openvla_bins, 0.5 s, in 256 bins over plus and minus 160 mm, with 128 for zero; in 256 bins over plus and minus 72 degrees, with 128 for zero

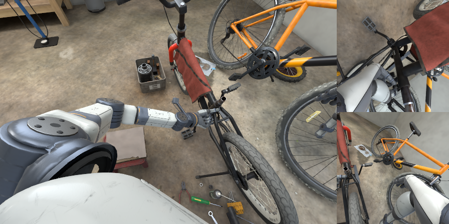R 387 7 364, 0 52 85, 51 -74 45, 96, tips 15 -12 123, 21 106 124, 4 106 125, -13 107 122, -28 104 102. L 226 -7 682, 92 -38 7, -9 -39 -92, 1, tips 10 -34 124, 17 -55 125, 6 -45 63, -10 -43 56, -22 -42 51. Camera 983, 0 -52 -85

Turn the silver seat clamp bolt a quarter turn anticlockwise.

128 128 128 128 128 128 255 128 128 128 128 128 128 128 128 128 128 128 128 128 128 128 128 128 128 115 133 128 0 131 128 128 128 128 128 128 128 128 128 128 128 128 128 128
